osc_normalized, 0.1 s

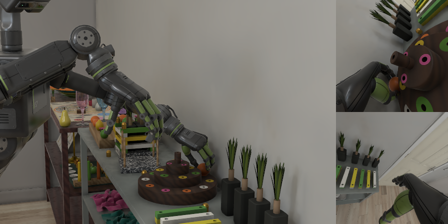R 432 -454 317, 0 0 -100, 98 -22 0, 96, tips 15 -12 123, 21 106 124, 4 106 125, -13 107 122, -28 104 102. L 616 95 70, 39 18 -90, -74 64 -20, 35, tips 13 -22 124, 23 -72 125, 6 -71 125, -10 -43 56, -22 -42 51. Base. Camera 532 -1556 580, -2 98 -19, 100 2 1

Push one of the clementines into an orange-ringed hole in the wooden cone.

[0.000, 0.000, 0.000, 0.000, 0.000, 0.000, -1.00, 0.000, 0.000, 0.000, 0.000, 0.000, 0.000, 0.000, 0.000, 0.000, 0.000, 0.000, 0.000, 0.000, 0.000, 0.000, 0.005, -0.001, 0.006, 0.000, 0.000, 0.000, 0.23, -0.007, 0.013, 0.000, -0.002, -0.014, 0.000, -0.001, -0.013, 0.000, 0.000, 0.000, 0.000, 0.000, 0.000, 0.000, 0.000, 0.000, 0.000]
